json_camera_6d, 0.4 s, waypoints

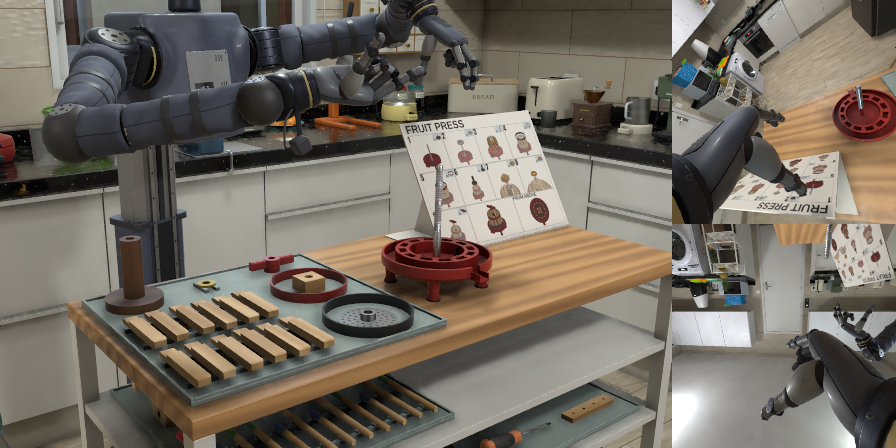R 95 -254 1154, 75 -54 -38, 58 24 78, 72, tips 15 -12 123, 16 105 124, 6 44 75, -10 40 66, -21 39 60. L 221 -292 1559, 0 96 27, -81 -16 57, 96, tips 15 12 123, 24 -105 124, 6 -106 125, -10 -40 66, -21 -39 60. Base. Camera 499, 0 -96 -27
{"right": {"position": [0.095, -0.254, 1.154], "rotation": [0.329, 0.802, -0.498, 0.580, 0.245, 0.777], "gripper": 0.072, "thumb": [0.015, -0.012, 0.123], "index": [0.016, 0.105, 0.124], "middle": [0.006, 0.044, 0.075], "ring": [-0.010, 0.040, 0.066], "little": [-0.021, 0.039, 0.060]}, "left": {"position": [0.221, -0.292, 1.559], "rotation": [-0.592, 0.216, -0.777, -0.806, -0.160, 0.570], "gripper": 0.096, "thumb": [0.015, 0.012, 0.123], "index": [0.024, -0.105, 0.124], "middle": [0.006, -0.106, 0.125], "ring": [-0.010, -0.040, 0.066], "little": [-0.021, -0.039, 0.060]}, "base": [0.000, 0.000, 0.000]}

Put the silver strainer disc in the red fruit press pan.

{"right": {"position": [0.145, -0.148, 1.159], "rotation": [0.088, 0.869, 0.487, 0.615, -0.432, 0.660], "gripper": 0.072, "thumb": [0.015, -0.012, 0.123], "index": [0.016, 0.106, 0.124], "middle": [0.006, 0.043, 0.075], "ring": [-0.010, 0.041, 0.066], "little": [-0.021, 0.039, 0.060]}, "left": {"position": [0.221, -0.291, 1.560], "rotation": [-0.592, 0.215, -0.777, -0.806, -0.160, 0.570], "gripper": 0.096, "thumb": [0.015, 0.012, 0.123], "index": [0.023, -0.106, 0.124], "middle": [0.006, -0.106, 0.125], "ring": [-0.010, -0.041, 0.066], "little": [-0.021, -0.039, 0.060]}, "base": [0.000, 0.000, 0.000]}
